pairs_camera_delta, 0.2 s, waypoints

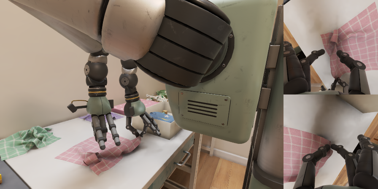R -10 167 680, 19 97 16, 97 -16 -17, 0, tips 0 -10 145, 23 77 145, 0 7 147, -23 84 143. L -144 152 541, 4 100 5, -53 -2 85, 31, tips 0 25 145, 23 -101 131, 0 -24 146, -23 -101 130. Base. Camera 352, 5 -98 -19

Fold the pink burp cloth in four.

R: position x=-1 y=-1 z=+0 thumb thumb_x=+0 thumb_y=+16 thumb_z=-8 index index_x=+0 index_y=+1 index_z=+0 middle middle_x=+0 middle_y=-25 middle_z=-14 ring ring_x=+0 ring_y=+5 ring_z=-4 | L: position x=-9 y=-10 z=+39 rotation rx=+1.6 ry=+5.5 rz=+2.1 grip=+1 thumb thumb_x=+0 thumb_y=+0 thumb_z=+0 index index_x=+0 index_y=-2 index_z=-2 middle middle_x=+0 middle_y=+0 middle_z=+0 ring ring_x=+0 ring_y=-2 ring_z=-2 | base forward=+0 left=+0 turn_left=+0.0
